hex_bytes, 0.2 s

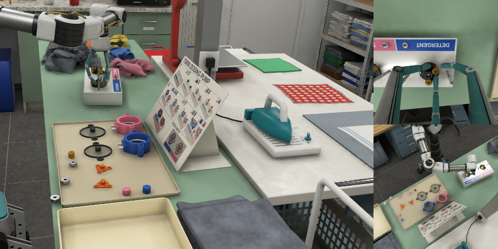R -321 667 1910, 0 100 0, -34 0 -94, 32, tips 0 -22 200, 20 11 200, -19 12 200. Base. Camera 752, 3 40 92, 100 -7 0

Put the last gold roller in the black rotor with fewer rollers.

801802791800800800D108008008007EF800801800800800800800800
